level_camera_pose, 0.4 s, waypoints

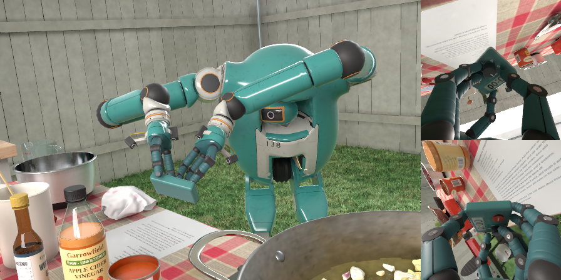R -131 273 910, 8 74 -67, 5 67 74, 74, tips 0 -49 145, 12 42 147, -12 42 147. L -72 279 913, -49 60 -63, 55 -34 -76, 32, tips 0 25 145, 12 -24 147, -12 -24 147. Camera 401, -2 20 98, 100 9 0
R467568477508574433505567574074t500500500i500500500m500500500 L482570478451560437555466424032t500500500i500500500m500500500

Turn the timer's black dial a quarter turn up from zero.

R467568478508573433505567574059t500529496i500477497m500477497 L482570478452560437556466424024t500496500i500505500m500505500
